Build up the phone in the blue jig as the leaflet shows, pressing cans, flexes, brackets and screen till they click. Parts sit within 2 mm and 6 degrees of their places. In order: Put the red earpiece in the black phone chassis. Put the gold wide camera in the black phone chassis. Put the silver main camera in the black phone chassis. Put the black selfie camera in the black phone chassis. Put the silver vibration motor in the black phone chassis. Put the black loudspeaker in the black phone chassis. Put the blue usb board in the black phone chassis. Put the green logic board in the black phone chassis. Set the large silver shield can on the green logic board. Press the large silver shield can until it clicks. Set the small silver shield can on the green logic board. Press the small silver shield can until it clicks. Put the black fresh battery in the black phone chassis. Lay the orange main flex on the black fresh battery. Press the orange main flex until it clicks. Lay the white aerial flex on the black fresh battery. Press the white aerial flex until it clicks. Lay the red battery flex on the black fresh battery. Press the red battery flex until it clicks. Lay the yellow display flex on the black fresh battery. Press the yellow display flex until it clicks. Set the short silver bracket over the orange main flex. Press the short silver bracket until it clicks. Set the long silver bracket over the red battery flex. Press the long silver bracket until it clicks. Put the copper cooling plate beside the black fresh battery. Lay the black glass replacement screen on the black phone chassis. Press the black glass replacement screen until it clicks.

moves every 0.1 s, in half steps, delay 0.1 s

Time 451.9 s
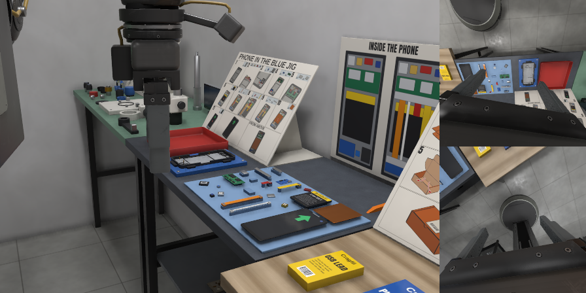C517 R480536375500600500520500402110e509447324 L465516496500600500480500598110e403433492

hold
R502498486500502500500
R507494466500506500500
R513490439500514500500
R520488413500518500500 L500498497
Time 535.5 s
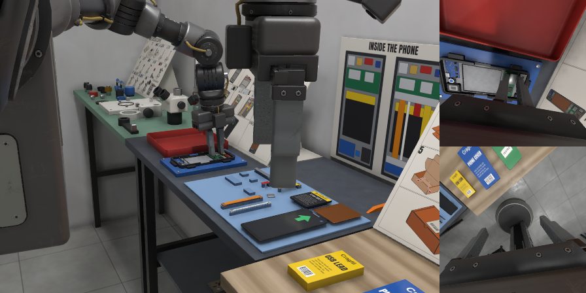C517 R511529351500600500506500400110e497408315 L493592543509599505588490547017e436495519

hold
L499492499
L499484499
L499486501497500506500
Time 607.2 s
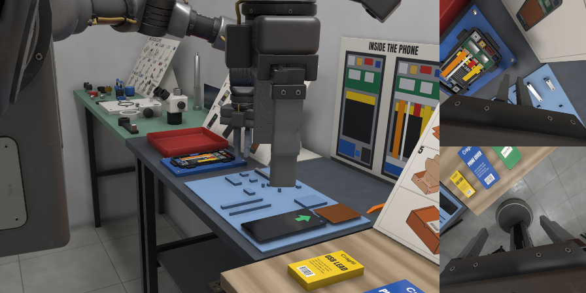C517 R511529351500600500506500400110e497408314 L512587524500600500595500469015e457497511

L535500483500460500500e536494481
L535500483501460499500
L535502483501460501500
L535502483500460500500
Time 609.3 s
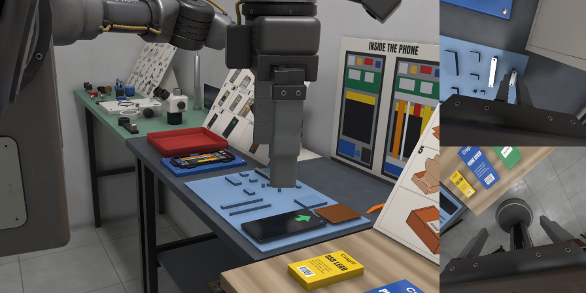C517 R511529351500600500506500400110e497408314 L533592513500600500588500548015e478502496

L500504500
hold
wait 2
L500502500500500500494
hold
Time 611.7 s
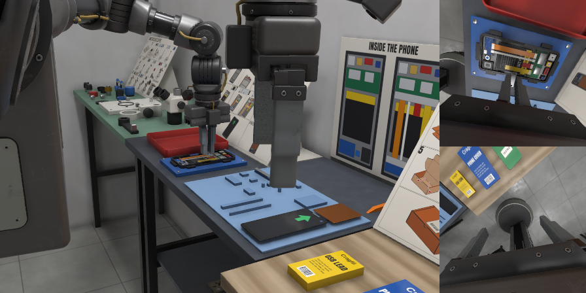C517 R511529351500600500506500400110e497408314 L483586526500600500588499548010e427495520

L429510519e438498506
L443512515
L466514507
L482516505
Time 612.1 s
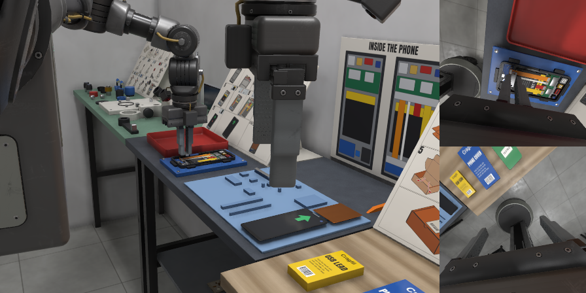C517 R511529351500600500506500400110e497408314 L471589529500600500588500548010e416496521

hold
hold
L501500499
hold
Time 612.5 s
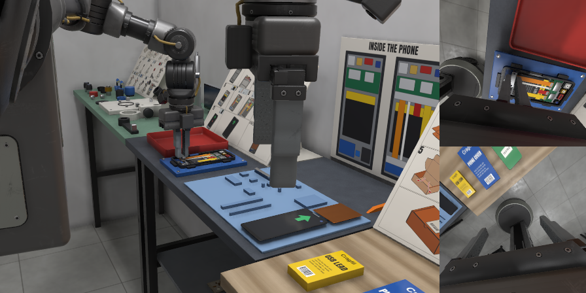C517 R511530351500600500506500400110e497408314 L470590530500600500588500548010e416496521

hold
L500506500
L500510500499500499500
L500510500
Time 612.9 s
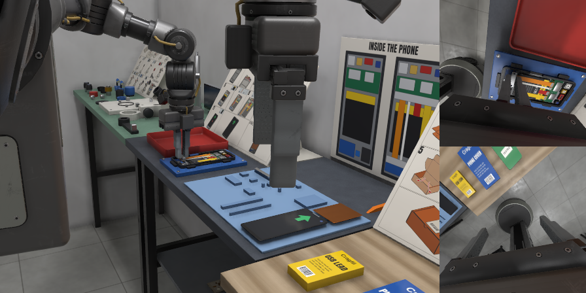C517 R511529351500600500506500400110e497408314 L470591530500600500588500548010e416497521

L500506500
hold
L501502499500500500503
hold
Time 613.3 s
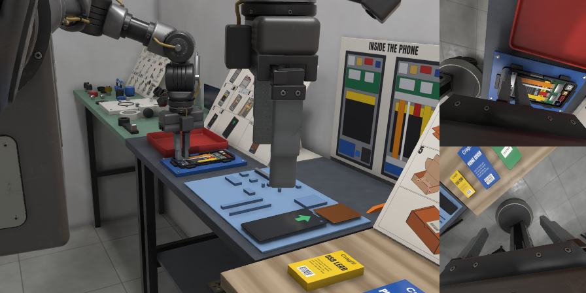C517 R511529351500600500506500400110e497408314 L470592530500600500587500548010e416497521

hold
hold
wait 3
L500494500
L500488500
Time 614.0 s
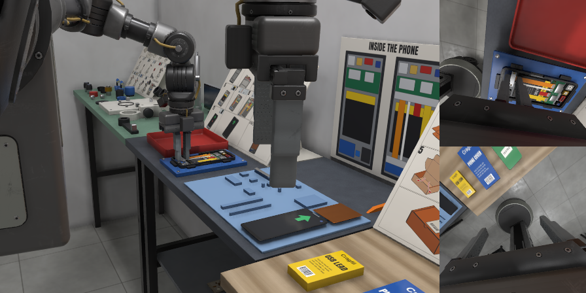C517 R511529351500600500506500400110e497408314 L471592530500600500588500548013e416497521

L499490501
L499496501500502500500
hold
hold
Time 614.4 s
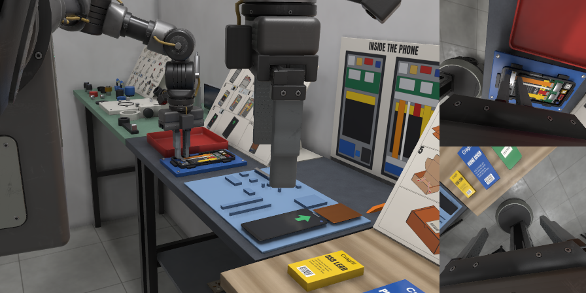C517 R511529351500600500506500400110e497408314 L470591530500600500588500548013e416497521

hold
L499498499500500500487
hold
hold
hold
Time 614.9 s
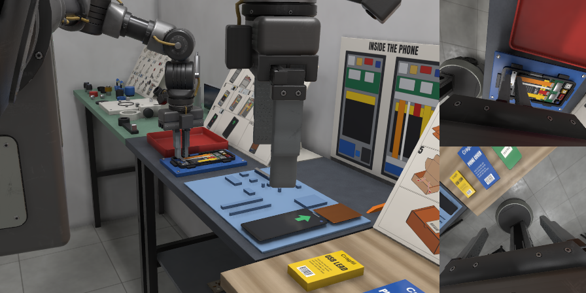C517 R511529351500600500506500400110e497408314 L470590530500600500588500548000e416496521

hold
hold
L500504500
L500508500
L500514500
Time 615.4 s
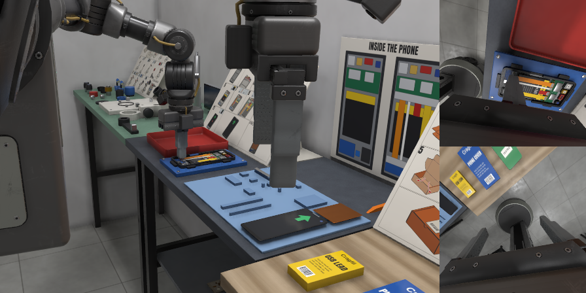C517 R511529351500600500506500400110e497408314 L470591530500600500588500548000e416497521

L500516500
L500518500
L500524500
L500526500
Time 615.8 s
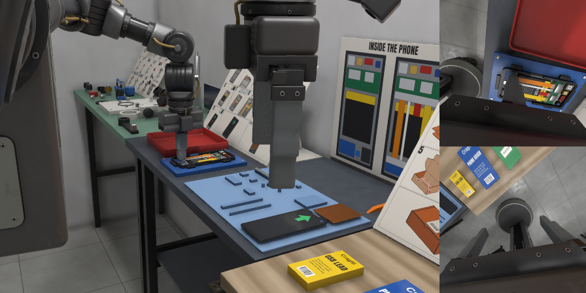C517 R510529351500600500506500400110e497408315 L470592530500600500588499548000e416497521

hold
hold
hold
L500512500
L504500498
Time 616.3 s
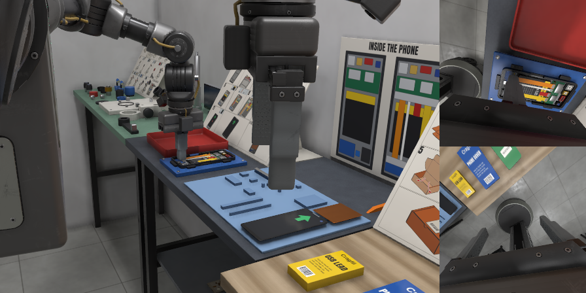C517 R510530350500600500506500400110e497408315 L470592530500600501588499548000e416497521

L525484490
L553472478500500500515
L578470465
L594480459
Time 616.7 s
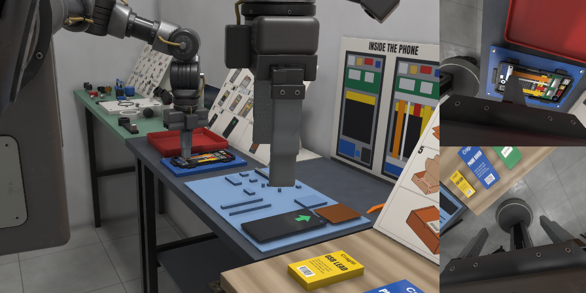C517 R511529351500600499506500400110e497408314 L477589527500600500588500548009e424496521

L603492459e600492483
L604498460e602492480
L602500460e601498470
L600502459e599502469
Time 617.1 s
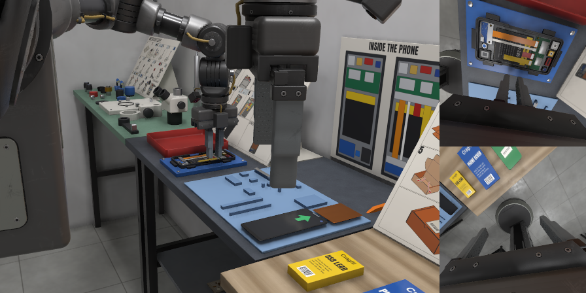C517 R511529351500600500506500400110e497408314 L498587519500600500588500548015e444495516

L597506459
L592508462
L575510468
L558514478
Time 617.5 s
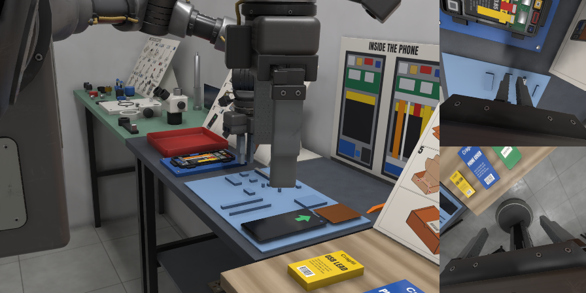C517 R511529351500600500506500400110e497408314 L517588511499600500588501548015e462497508

L535516486
L517516494
L504510498
hold
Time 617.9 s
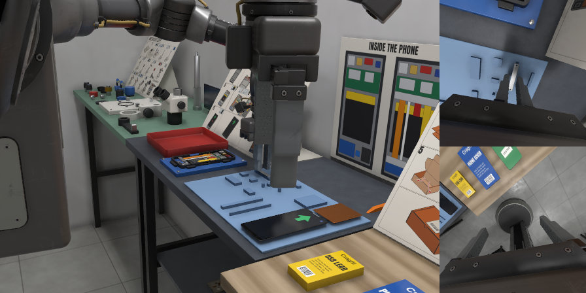C517 R511529351500600500506500400110e497408314 L523591509500600500588501548015e467499505

L500500500
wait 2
L500504500
L500508500
L500508500
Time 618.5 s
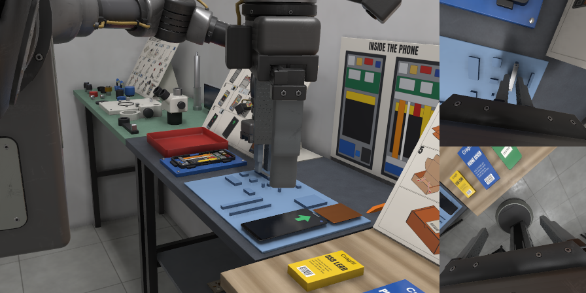C517 R511529351500600500506500400110e497408314 L523592509500600500588500548015e468499505

L500506500
hold
hold
L500500500500500500494
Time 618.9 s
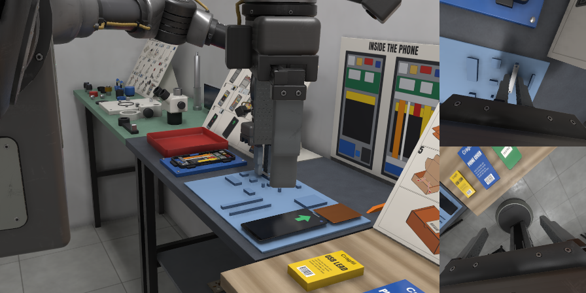C517 R511529351500600500506500400110e497408314 L523593509500600500588500548015e468500505

hold
hold
hold
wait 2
L500490500
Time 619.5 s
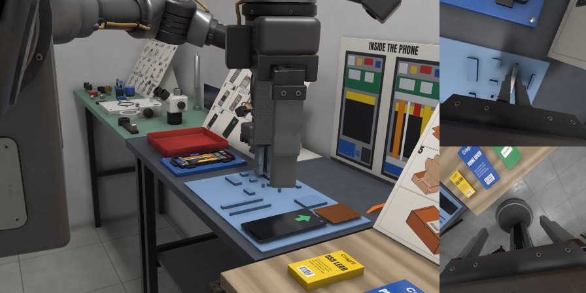C517 R511529351500600500506500400110e497408314 L523593509500600500588500548010e468500505

L496482504
L481474518
L462474533
L443478551
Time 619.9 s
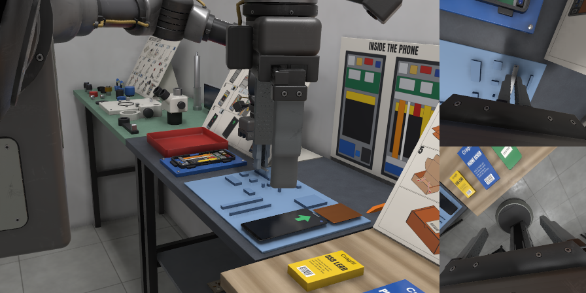C517 R511530351500600500506500400110e497408314 L520589512500600500588500548010e463497508

L431484564
L425492570
L422498570
L428502564e439494522
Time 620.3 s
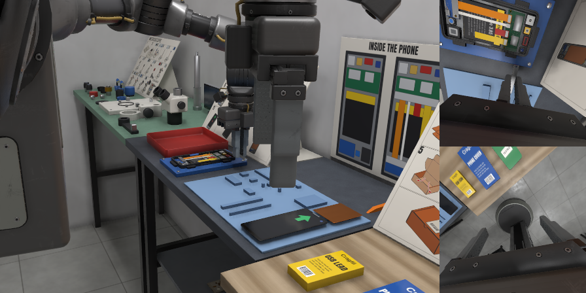C517 R511529351500600500506500400110e497408314 L505587526500600500588500548010e450496514

L433504558e447492519
L447508549
L458512537
L474514522
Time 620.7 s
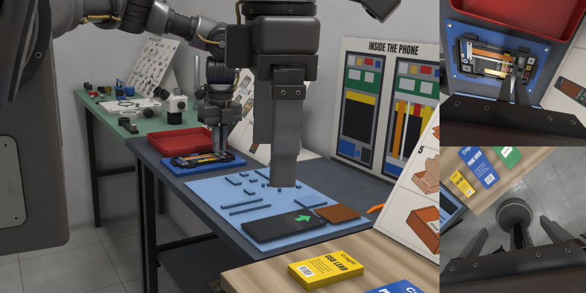C517 R511529351500600500506500400110e497408314 L494588536500600500588500548010e441495518

L486514512
hold
hold
L500500500
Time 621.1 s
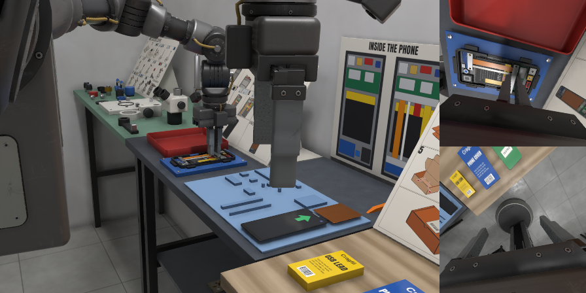C517 R511529351500600500506500400110e497408314 L492590537500600500588500548010e440496518

L500500500
hold
L501502499
L501506499
L500510500
L500508500
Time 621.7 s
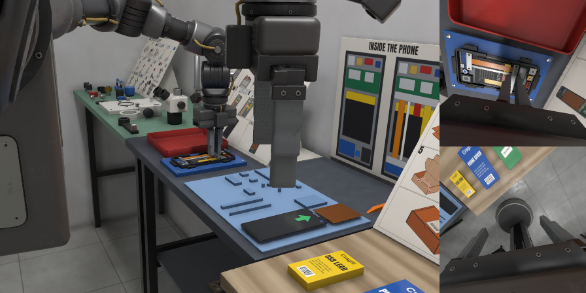C517 R511529351500600500506500400110e497408314 L492591537500600500588500548010e440497518

L500506500
hold
L500500500500500500503
hold
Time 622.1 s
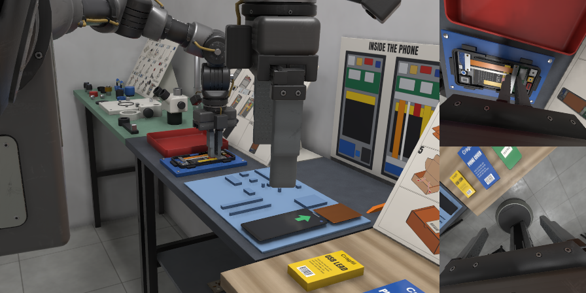C517 R511529351500600500506500400110e497408314 L492592537500600500588500548010e440497518

hold
hold
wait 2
L500494500
L500488500
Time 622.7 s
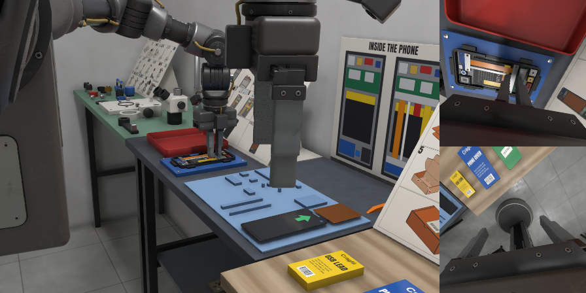C517 R511529351500600500506500400110e497408314 L492592537500600500588500548013e440497518

hold
hold
hold
L499500499500500500487
hold
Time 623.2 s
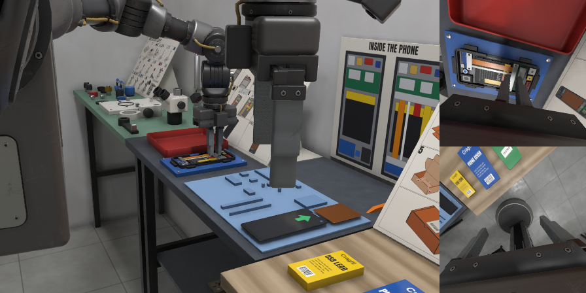C517 R511529351500600500506500400110e497408314 L492591537500600500588500548013e440497518

hold
hold
hold
hold
hold
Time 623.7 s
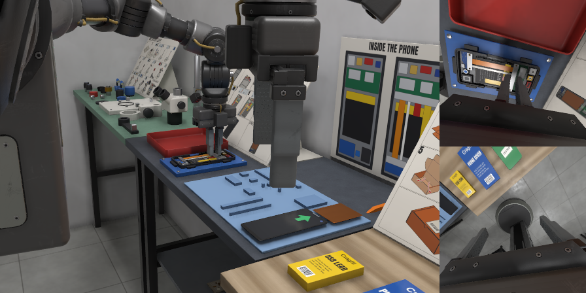C517 R511529351500600500506500400110e497408314 L492591537500600500588500548006e440497518

hold
L500502500
L500508500
L501514499
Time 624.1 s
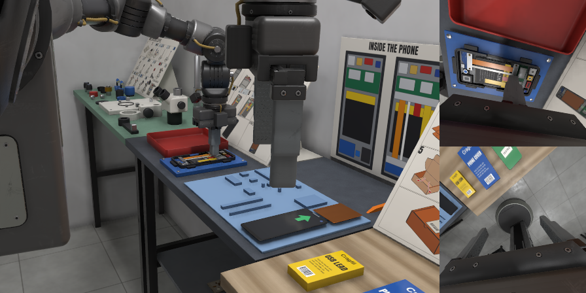C517 R511529351500600500506500400110e497408314 L492591537500600500588500548000e440497518

L501516499
L500520500
L500526500
L500526500
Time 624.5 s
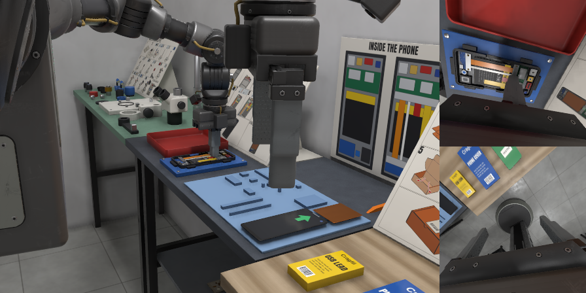C517 R510529351500600500506500400110e497408315 L492592537500600500588500548000e440498518

L500526500
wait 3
L500512500
L503500497497502500500
L518486481499510499500
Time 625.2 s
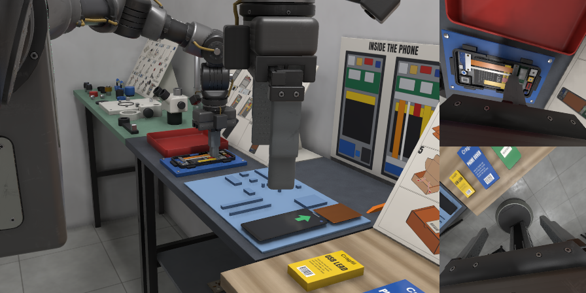C517 R510530351500600500506500400110e497408314 L492592537500600500588500548000e440497518

L534476460500522500540
L546474441500532500540
L552482431500536500540
L559490427500540500540
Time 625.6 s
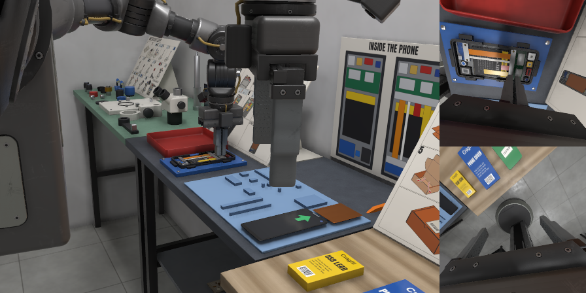C517 R511529351500600500506500400110e497408314 L499588529500600500594500533018e445495516

L558496428500540500540e553486478
L556498430500538500531
L556496427500540500500
L558496425500540500500
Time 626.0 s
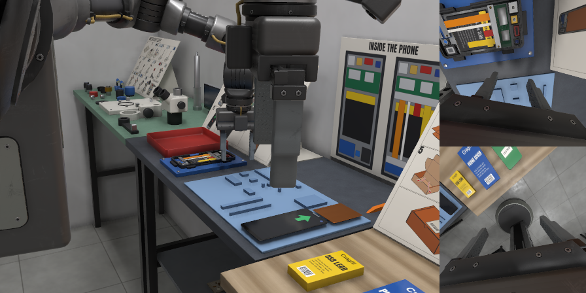C517 R511529351500600499506500400110e497408314 L510587514500600500600500506070e456493511

L556498427500540500500
L558500428500538500500
L556500430499538499500
L558500428499540499500
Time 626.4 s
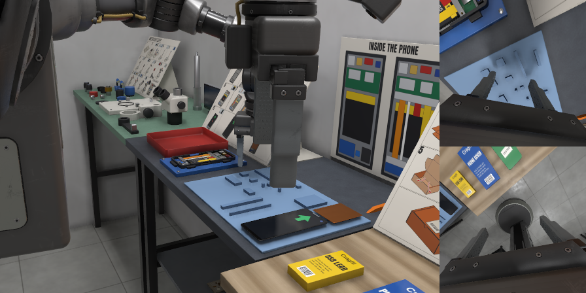C517 R511529351500600500506500400110e497408314 L522587500500600501598500478070e468493505

L558500428500540500500
L559500427500540500500
L558502428500538500500e563494441
L556502427500540500500
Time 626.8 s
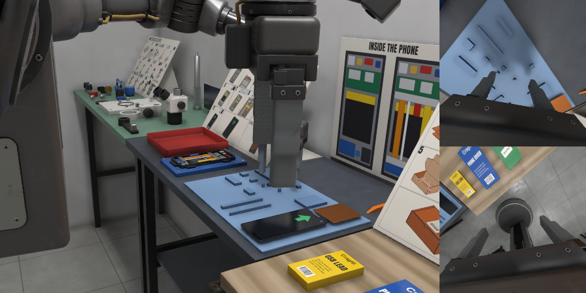C517 R511529351500600500506500400110e497408314 L534587485500600500588500452070e481493494

L558502428500540500500
L558502428500540500500
L556504430500538500500
L554506430500538500500
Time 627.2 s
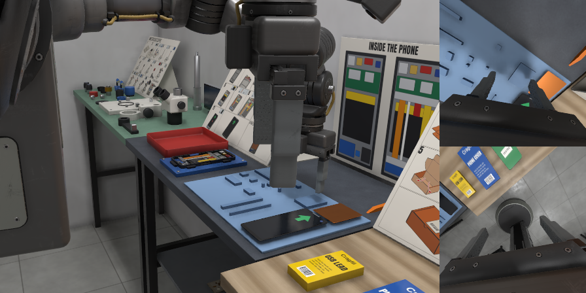C517 R511529351500600500506500400110e497408314 L545587470500600500571500429070e492493480

L550508437500534500500
L544510446500530497500
L535510456500524497500
L522512474500516500500
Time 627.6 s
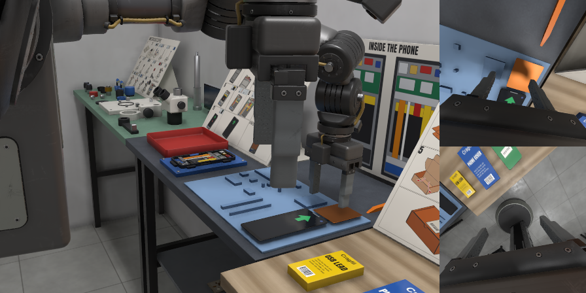C517 R511529351500600500506500400110e497408314 L555589458500600500553500415070e500495467

L512514484500508500500
hold
hold
hold
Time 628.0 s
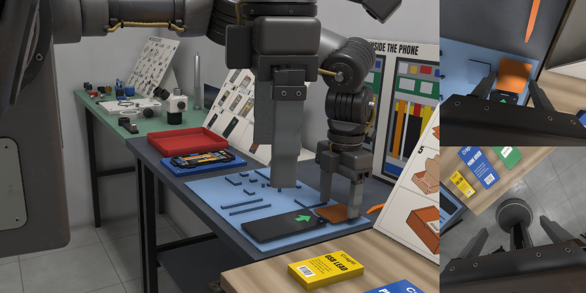C517 R511529351500600500506500400110e497408314 L557591455500600500548500412070e501496464

L500508500
L500516500
L500516500
L503510500
